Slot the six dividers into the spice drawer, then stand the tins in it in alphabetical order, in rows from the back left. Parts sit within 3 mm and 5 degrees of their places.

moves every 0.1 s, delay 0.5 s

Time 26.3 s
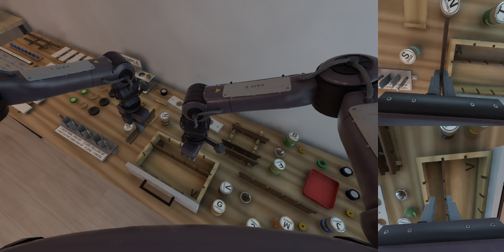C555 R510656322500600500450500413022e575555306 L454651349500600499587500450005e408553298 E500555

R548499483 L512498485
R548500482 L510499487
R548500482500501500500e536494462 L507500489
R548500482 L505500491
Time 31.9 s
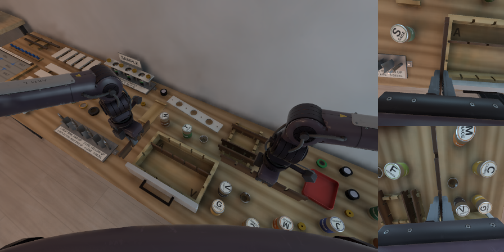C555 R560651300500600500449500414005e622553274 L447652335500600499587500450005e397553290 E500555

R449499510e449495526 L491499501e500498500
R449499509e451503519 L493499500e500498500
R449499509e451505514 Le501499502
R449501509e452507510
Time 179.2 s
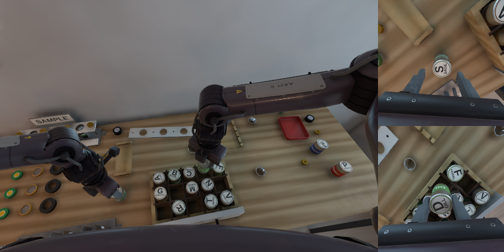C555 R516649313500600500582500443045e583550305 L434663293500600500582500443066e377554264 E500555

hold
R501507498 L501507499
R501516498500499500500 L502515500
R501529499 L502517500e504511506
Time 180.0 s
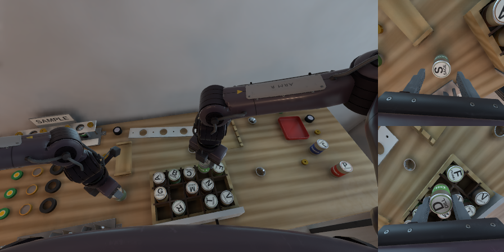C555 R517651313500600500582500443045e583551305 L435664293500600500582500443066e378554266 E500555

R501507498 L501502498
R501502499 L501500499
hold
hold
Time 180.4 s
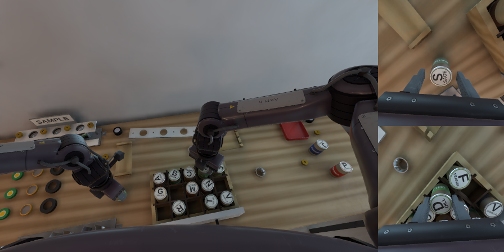C555 R517666313500600499582499443045e580560305 L435671293500600500582500443066e379559267 E500555

R500499500500500500510 L501499499500500500471
hold
R501499499
hold
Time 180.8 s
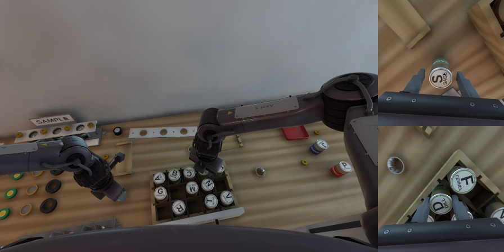C555 R517671313500600499582500443045e580563305 L435673293500600500582500443066e380559268 E500555

hold
hold
R501500499
hold
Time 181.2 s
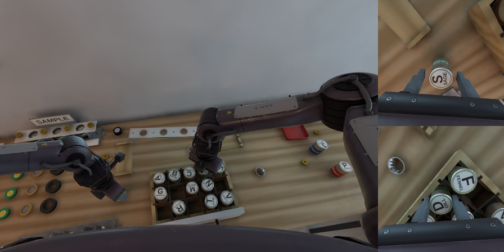C555 R517671313500600499582499443045e579563305 L435673293500600500582500443064e380559268 E500555

L501499499500500500490
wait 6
R501487499 L500492499
R503475499500500500511 L500483499
R514469502 L501475499
R528471504 L501469499
R540479508e535481487 L502465499
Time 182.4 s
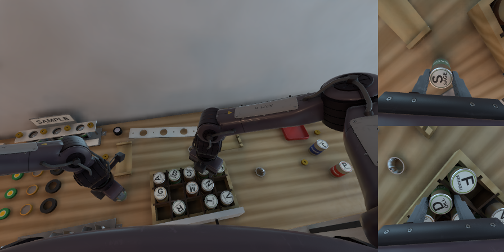C555 R517671313500600499582499443055e579563305 L435673293500600500582500443044e380559268 E500555

R548490510e537485483 L503463499
R551496511e536490480 L506464499
R551499510 L511468499
R550500510 L522477498
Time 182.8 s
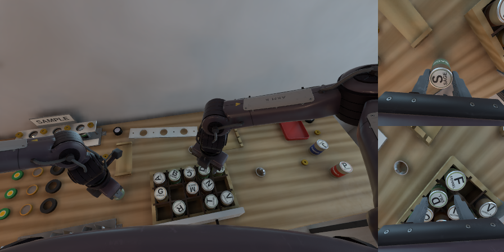C555 R521660314500600500582500443055e584558304 L435665293501600500582500443044e379557265 E500555

R551500511 L532486498
R551499512 L537492497e522497541
R551500511e521494478 L539496496e527496542
R551500510e517495480 L538498496e529497540
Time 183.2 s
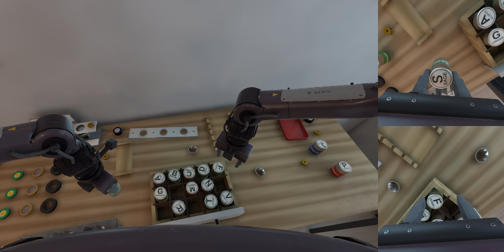C555 R542656319500600499582500443066e600551297 L436649293500600500582500443044e376552261 E500555

R550499510e515497481 L538498495e533494539
R550499510501500500500e514502481 L537499494e537495537
R550499510e511505484 L536499494e538499532
R550499510 L537499494e540499529
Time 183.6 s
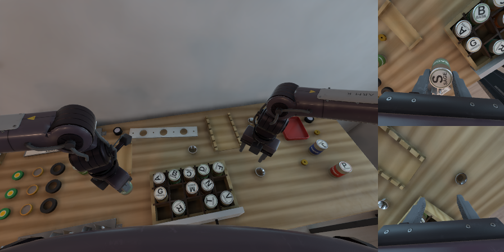C555 R564656324500600499582500443066e613549286 L450644292500600500582500443044e382550273 E500555

R549499511 L536499493e544494526
R549499511 L535500493e544493522
R549499510 L535500492
R549498511 L536500491
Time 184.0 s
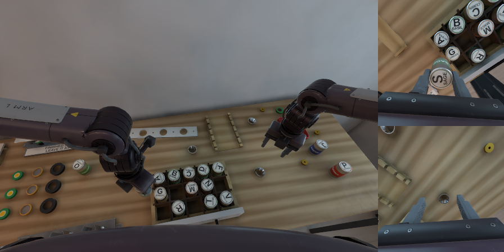C555 R587656329499600500582500443066e620548276 L467643290500600500582500443044e397548291 E500555

R548499510 L535501490
R548500511 L532503491
R547502510e490512516 L529505491
R542505509 L524508492
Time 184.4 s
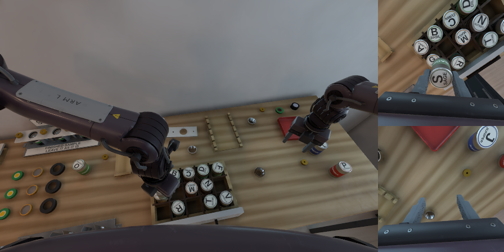C555 R609657334499600500582500443066e623549271 L483643288500600500582500443044e415546303 E500555

R535509507500501499500 L519510493
R523512505 L511511496
R512512502 L504510498
R504507500 L500506498
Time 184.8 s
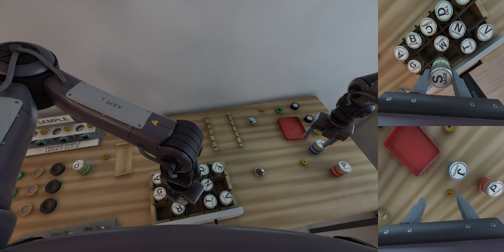C555 R631657339499600500582500443066e621550274 L498645284500600500582500443044e433550308 E500555

hold
hold
hold
hold
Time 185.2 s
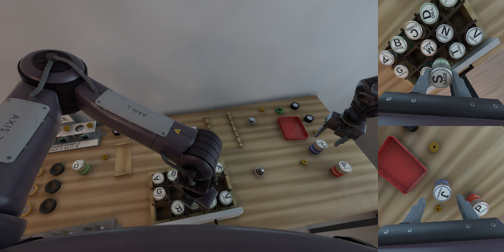C555 R644662342499600499582500443066e615557281 L506649282500600500582500443044e442554308 E500555

hold
R498498497
R497498497 L497499499
R497498497
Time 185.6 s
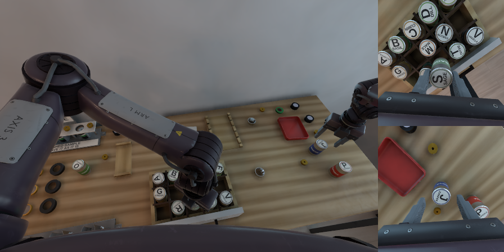C555 R646663343500600500582500443066e614559283 L506650282500600500582500443044e443555309 E500555

hold
hold
R499506498 L500507499e504500500
R499514497 L500517499
R498516497 L500529499
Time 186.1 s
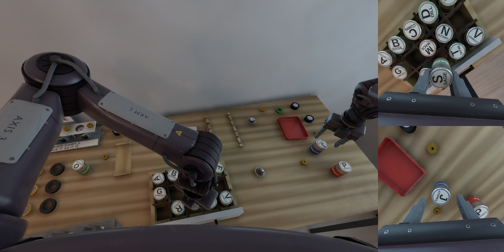C555 R645663342500600500582500443066e614558282 L506650282500600500582500443044e443555308 E500555

R498514498 L499538499
R498510499 L499535499
R498507498 L499525499
R499504497 L499515498
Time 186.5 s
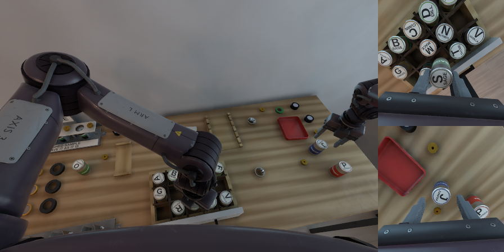C555 R645664342500600500582500443066e614559283 L506652282500600500582500443044e444555309 E500555

R499501498 L499508498
hold
hold
R498498497500500500471 L499500500500500500511
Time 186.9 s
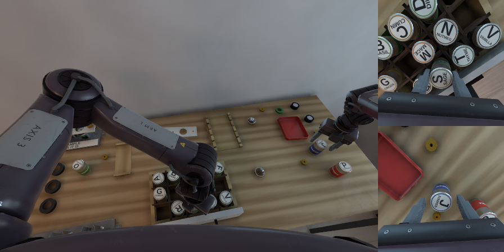C555 R645671342500600499582500443066e611564284 L506666282500600500582500443044e445564307 E500555

hold
R499498498
hold
R498499498
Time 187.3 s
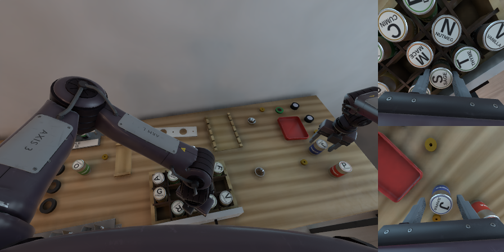C555 R645673342500600500582500443066e610566285 L506671282500600500582500443044e446567307 E500555

L499500499
hold
hold
hold
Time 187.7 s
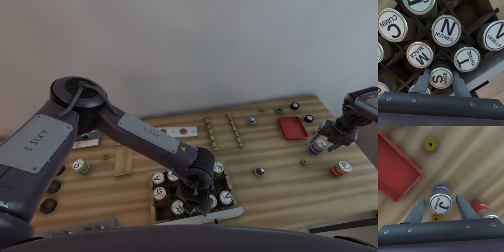C555 R645673342500600500582500443056e610565285 L506671282500600500582500443046e446567307 E500555

R498499498501500500490
hold
hold
hold
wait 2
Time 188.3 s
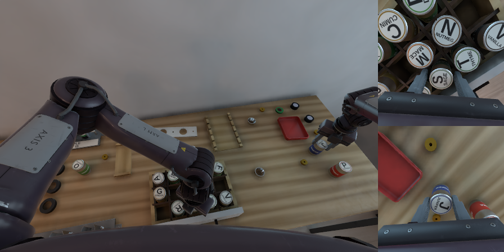C555 R645673342500600500582500443044e610566285 L506671282500600500582500443055e446567307 E500555

hold
R498486498 L499491499e502491502
R498471498500500500500 L498482499e499486503
R500456498 L496475500
R497449496 L490471501500500500511
R488449494 L478476505
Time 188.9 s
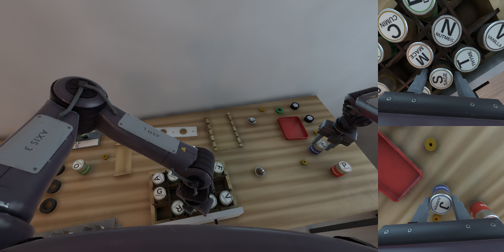C555 R645673342500600500582500443044e610565285 L506671282500600500582500443055e446567307 E500555

R478456492 L468485509
R464471488 L462492511
R452486484 L461496511e463487493
R448494482e508496484 L461498511
